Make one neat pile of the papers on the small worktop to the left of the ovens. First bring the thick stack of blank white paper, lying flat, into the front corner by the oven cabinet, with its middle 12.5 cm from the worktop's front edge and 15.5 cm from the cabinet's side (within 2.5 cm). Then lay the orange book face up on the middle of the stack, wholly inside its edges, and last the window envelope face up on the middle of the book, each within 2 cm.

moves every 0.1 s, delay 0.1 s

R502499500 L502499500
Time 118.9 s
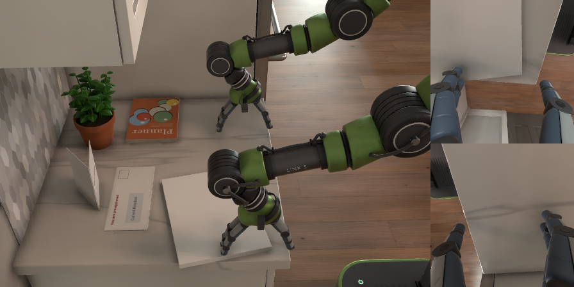C540 R517723535500600500400500498126t500425646i512574647m488574647e581636536 L520723424500600500600500502126t500575645i512426647m488426647e584636426

Rt500498499i500503499m500503499
Rt500490495i500510495m500510495
Rt500480488i500520488m500520488
Rt500476483i500524484m500524484
Rt500480486i500520486m500520486
hold
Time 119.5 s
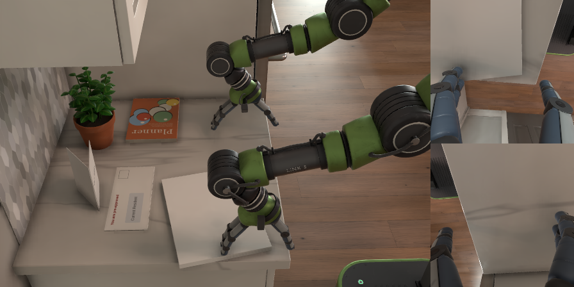C540 R517723535500600500400500498126t500405633i512594635m488594635e581636536 L520723424500600500600500502126t500575645i512426647m488426647e584636426

Rt500495496
hold
Rt500501500i500499500m500499500
R499497502500508501500t500506504i500494504m500494504 L500497499500508500500
R494496504501520501500 L497495497501521499500
R490495506501532502500t500505503i500496502m500496502 L494494495501532499500
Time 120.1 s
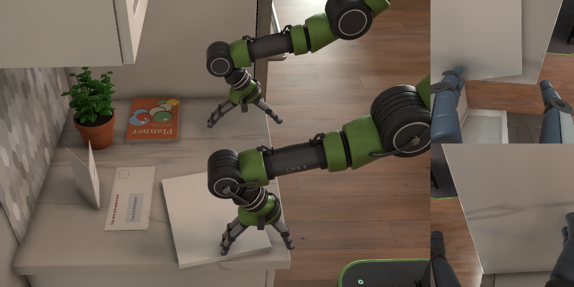C540 R517722535500600500400500502126t500400629i512598632m488598632e581636537 L520723424500600500600500498126t500575645i512426647m488426647e583635426

R488495508501537502500t500501501i500498501m500498501 L494493494501537498500
R488495508500539502500t500506505i500494504m500494504 L495493494501538497500
R487494508500538502500t500501501i500499500m500499500 L495492494501538497500
R487494508500538501500t500501500i500501500m500501500 L496493494501539497500
R486494507500538501500i500502498m500502498 L496494494501539497500
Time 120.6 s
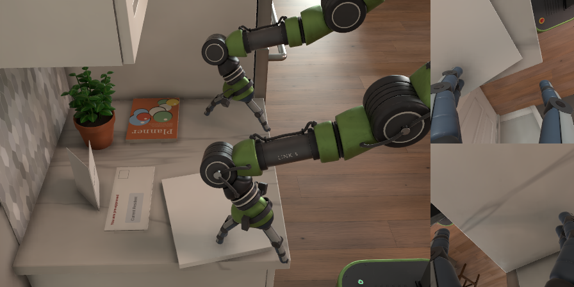C540 R511721538498600502413497549126t500406634i512593635m488593635e578633541 L516720422504600501587497451126t500575645i512426647m488426647e580632428

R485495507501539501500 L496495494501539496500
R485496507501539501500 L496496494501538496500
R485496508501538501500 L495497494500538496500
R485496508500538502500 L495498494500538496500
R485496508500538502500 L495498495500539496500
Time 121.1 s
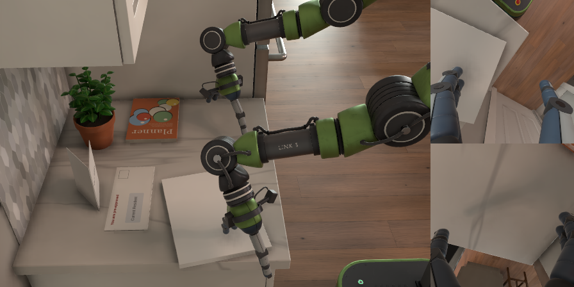C540 R503719541499600505459496591126t500405632i512593634m488593634e578632546 L513719419511599499540495409126t500575645i512426647m488426647e583635431

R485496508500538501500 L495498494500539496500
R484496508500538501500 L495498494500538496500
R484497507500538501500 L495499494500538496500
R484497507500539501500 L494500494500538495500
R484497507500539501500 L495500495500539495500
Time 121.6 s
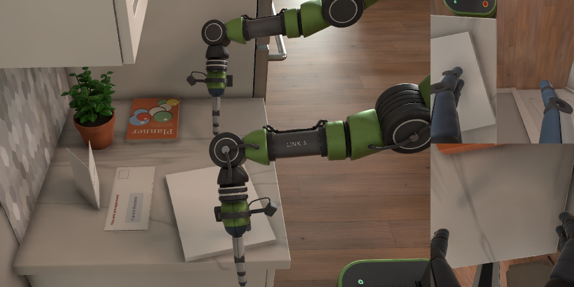C540 R497718545501600505510495599126t500405632i512593634m488593634e579634548 L511718417515599493489494401126t500575645i512426647m488426647e588640432

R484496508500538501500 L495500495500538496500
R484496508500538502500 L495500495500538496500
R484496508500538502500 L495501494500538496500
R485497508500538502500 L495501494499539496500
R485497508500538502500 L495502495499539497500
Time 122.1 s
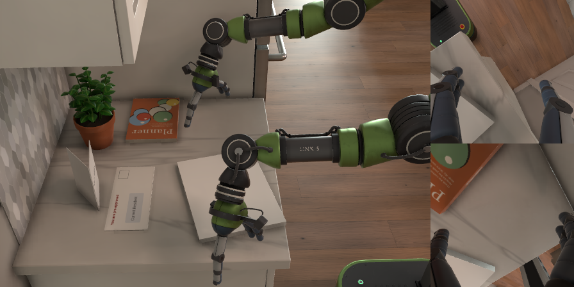C540 R488717549503600503567496574126t500405632i512593634m488593634e581635547 L508719414515597483432498426126t500575645i512426647m488426647e597647431

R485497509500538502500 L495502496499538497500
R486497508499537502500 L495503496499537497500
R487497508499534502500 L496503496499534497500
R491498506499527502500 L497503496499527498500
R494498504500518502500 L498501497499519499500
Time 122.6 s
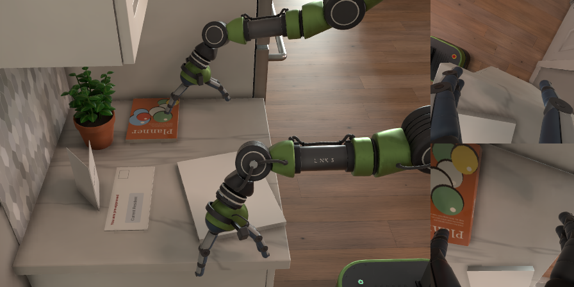C540 R482717552502600501595498532126t500405632i512593634m488593634e580634546 L505720412510596475405501469126t500575645i512426647m488426647e602650429

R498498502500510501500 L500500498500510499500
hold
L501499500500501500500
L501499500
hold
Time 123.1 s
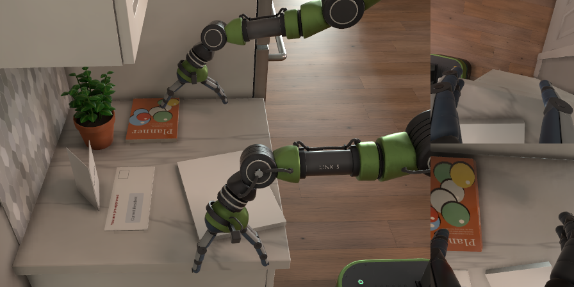C540 R480717553501600500599499516126t500405632i512593634m488593634e579633546 L504721412507596473401503485126t500575645i512426647m488426647e604651428

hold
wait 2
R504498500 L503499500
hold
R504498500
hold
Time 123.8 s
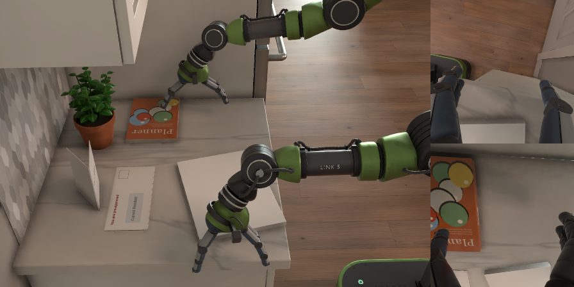C540 R481717553501600500599499516126t500405632i512593634m488593634e580634546 L505721412506596473401502485126t500575645i512426647m488426647e604652428

hold
L501499499
L501498500
L506498512504500501500
L512498527509499502500
L518499540514499503500
L520498544515498503500
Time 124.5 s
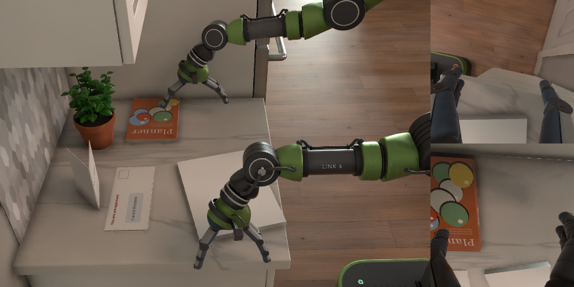C540 R481717553501600500599499516126t500405632i512593634m488593634e580635546 L507720417505598479401502485126t500575645i512426647m488426647e609654429

L519498543515498503500
L517498539513498503500
L513499531510499503500
R501498499 L509500520507499502500
L505500510
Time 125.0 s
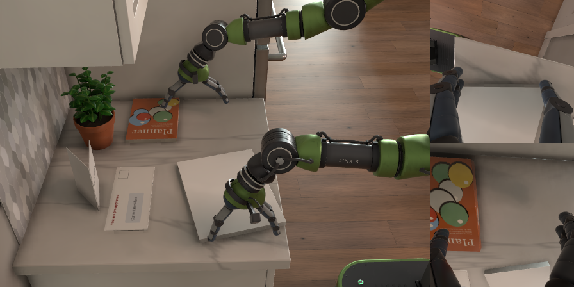C540 R481717553501600500599499516126t500405632i512593634m488593634e580634546 L513720433501600497401500483126t500575645i512426647m488426647e616657430

L503500504502500500500
hold
hold
hold
L502502495502499501500
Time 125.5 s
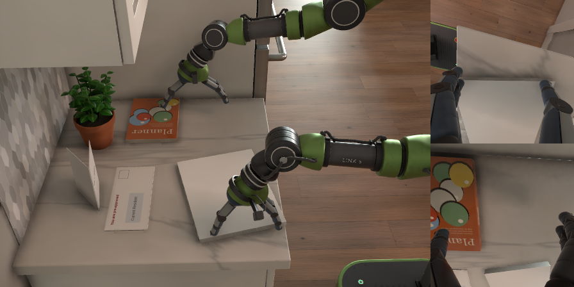C540 R481716553501600500599499516126t500405632i512593634m488593634e580634546 L514720436500600500402500483126t500575645i512426647m488426647e618658430

L504506491504498501500
L505509487505497501500
L505509487505496501500
L503506491504497501500
hold
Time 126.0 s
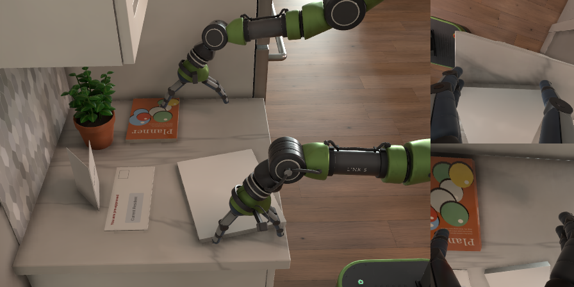C540 R481716553501600500599499516126t500405632i512593634m488593634e580635546 L515723432499600506402500479126t500575645i512426647m488426647e620658429

hold
hold
L502499500
hold
hold
Re499502500 L501499499e498503500
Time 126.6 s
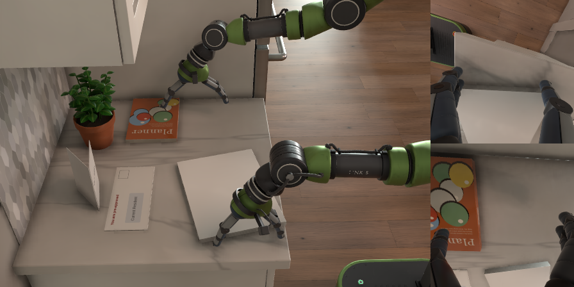C540 R481716553501600500599499516126t500405632i512593634m488593634e580634546 L516724432499600507402500478126t500575645i512426647m488426647e620658428

Le498505500
hold
Re501509500 Le498507500
Re501511500 Le499509500
Re502514500 L501499500e499512500
